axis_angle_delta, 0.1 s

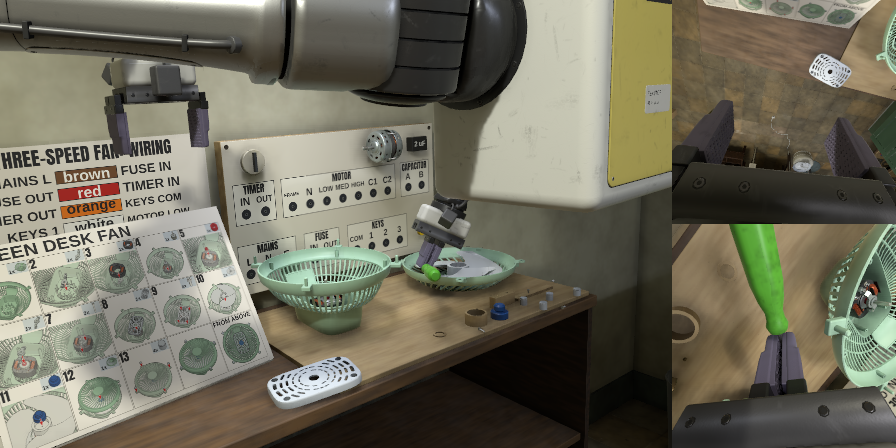R 413 -185 129, 19 42 -89, 57 69 45, 3. L 415 306 402, 0 0 -100, 0 -100 0, 94. Base. Camera -314 591 431, 77 -60 -20, -62 -78 -6

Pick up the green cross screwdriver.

right position: -1.0 1.0 0.4; rotation: 0.75 0.12 -0.64 14.3; gripper: 0.0
left position: 0.0 -0.2 0.0
base: 0.0 0.0 0.0
